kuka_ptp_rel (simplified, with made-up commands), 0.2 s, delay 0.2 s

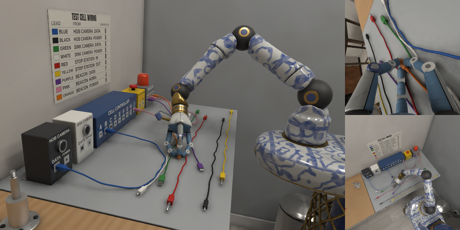R joints 23 54 38 99 23 47 61, 488 219 14, -21 71 -67, 19 -64 -74, 12, tips 0 -15 146, 13 3 145, -13 3 145. Torso joints 525. Base. Camera 312 1050 433, 23 -92 -32, -96 -26 7

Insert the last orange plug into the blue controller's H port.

PTP_REL {A1 0.01, A2 -0.03, A3 0.01, A4 0.05, A5 0.01, A6 -0.03, A7 -0.01}
GRIP(19.8)
SET_thumb({thumb_x 0.0, thumb_y 17.2, thumb_z -13.4})
SET_index({index_x -20.6, index_y -12.4, index_z -21.5})
SET_middle({middle_x 20.5, middle_y -12.3, middle_z -21.5})
